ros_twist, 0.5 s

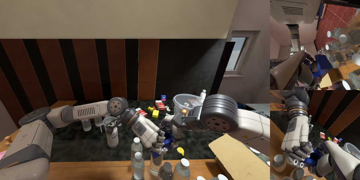R 445 87 341, -12 10 -99, 65 76 0, 46, tips 15 16 124, 21 77 125, 4 78 125, -13 78 122, -28 74 109. L 422 106 333, 59 -50 -63, 65 76 0, 30, tips 14 -16 124, 15 -76 125, 6 -45 63, -10 -43 56, -22 -42 51. Base. Camera 131 47 680, 79 48 -39, 52 -85 0

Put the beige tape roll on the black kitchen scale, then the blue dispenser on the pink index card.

right_twist: {linear: {x: 0.000, y: 0.000, z: 0.000}, angular: {x: 0.00, y: 0.00, z: 0.00}}
right_gripper: {position: 0.032}
right_thumb: {thumb_x: 0.000, thumb_y: 0.000, thumb_z: 0.000}
right_index: {index_x: 0.000, index_y: 0.000, index_z: 0.000}
right_middle: {middle_x: 0.000, middle_y: 0.000, middle_z: 0.000}
right_ring: {ring_x: 0.000, ring_y: 0.000, ring_z: 0.000}
right_little: {little_x: 0.000, little_y: 0.000, little_z: 0.000}
left_twist: {linear: {x: 0.000, y: 0.000, z: 0.000}, angular: {x: 0.00, y: 0.00, z: 0.00}}
left_gripper: {position: 0.014}
left_thumb: {thumb_x: 0.000, thumb_y: 0.000, thumb_z: 0.000}
left_index: {index_x: 0.000, index_y: 0.000, index_z: 0.000}
left_middle: {middle_x: 0.000, middle_y: 0.000, middle_z: 0.000}
left_ring: {ring_x: 0.000, ring_y: 0.000, ring_z: 0.000}
left_little: {little_x: 0.000, little_y: 0.000, little_z: 0.000}
cmd_vel: {linear: {x: -0.165, y: 0.263}, angular: {z: 0.460}}
